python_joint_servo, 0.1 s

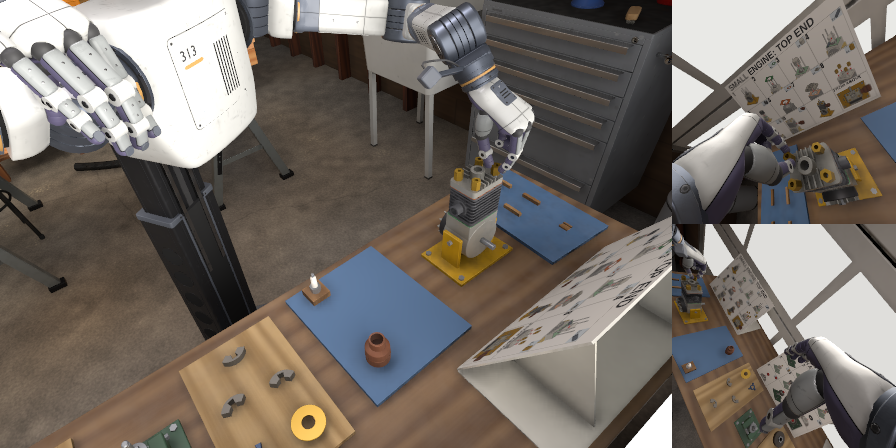R joints 51 117 2 129 -59 86 -145, 291 -345 495, 0 0 -100, 100 0 0, 96, tips 15 -12 123, 21 106 124, 4 106 125, -13 107 122, -28 104 102. L joints 75 34 -70 99 54 -75 43, 615 84 222, 1 1 -100, -94 33 0, 2, tips 16 -35 124, 16 -59 125, 7 -45 63, -10 -42 56, -22 -42 51. Torso joints 801. Base. Camera 659 -577 668, -37 65 -67, 91 41 -10
right.servo_j([0.885, 2.044, 0.032, 2.247, -1.035, 1.499, -2.535])
right.gripper.move(0.096)
right.move_thumb(0.015, -0.012, 0.123)
right.move_index(0.021, 0.106, 0.124)
right.move_middle(0.004, 0.106, 0.125)
right.move_ring(-0.013, 0.107, 0.122)
right.move_little(-0.028, 0.104, 0.102)
left.servo_j([1.303, 0.588, -1.227, 1.721, 0.936, -1.310, 0.744])
left.gripper.move(0.002)
left.move_thumb(0.016, -0.035, 0.124)
left.move_index(0.016, -0.059, 0.125)
left.move_middle(0.007, -0.045, 0.063)
left.move_ring(-0.010, -0.042, 0.056)
left.move_little(-0.022, -0.042, 0.051)
torso.move(0.801)
base.move(0.000, 0.000, 0.000)

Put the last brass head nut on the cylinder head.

right.servo_j([0.874, 2.048, 0.042, 2.247, -1.033, 1.495, -2.532])
left.servo_j([1.295, 0.618, -1.208, 1.668, 1.111, -1.194, 0.396])
left.gripper.move(0.000)
left.move_thumb(0.017, -0.045, 0.121)
left.move_index(0.018, -0.049, 0.122)
left.move_little(-0.021, -0.041, 0.051)
base.move(0.000, 0.000, 0.001)
